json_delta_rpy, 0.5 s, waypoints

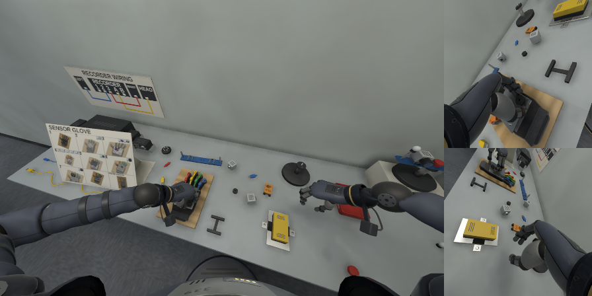R 340 -329 144, 0 0 -100, 64 77 -1, 30, tips 15 24 125, 24 70 125, 7 70 125, -10 40 66, -21 39 60. L 378 140 68, -1 0 -100, -65 76 1, 31, tips 15 -24 125, 24 -70 125, 7 -70 126, -10 -40 66, -21 -39 60. Base. Head 0 48. Camera 128 0 690, 67 0 -74, 0 -100 0

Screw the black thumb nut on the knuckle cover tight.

{"right": {"position": {"x": 0.4, "y": -0.3, "z": -0.3}, "grip": 0.32, "thumb": {"thumb_x": 0.2, "thumb_y": -0.4, "thumb_z": 0.0}, "index": {"index_x": 0.0, "index_y": -0.8, "index_z": 0.0}, "middle": {"middle_x": 0.0, "middle_y": 0.1, "middle_z": 0.0}, "ring": {"ring_x": -0.1, "ring_y": 0.0, "ring_z": -0.4}, "little": {"little_x": -0.3, "little_y": 0.7, "little_z": -0.8}}, "left": {"position": {"x": 1.9, "y": -0.5, "z": 0.4}, "rotation": {"roll": 0.0, "pitch": -0.2, "yaw": 58.7}, "thumb": {"thumb_x": 0.2, "thumb_y": -0.5, "thumb_z": 0.1}, "index": {"index_x": 0.0, "index_y": -0.1, "index_z": 0.0}, "ring": {"ring_x": -0.1, "ring_y": -0.3, "ring_z": -0.3}, "little": {"little_x": -0.7, "little_y": -0.1, "little_z": -0.3}}}
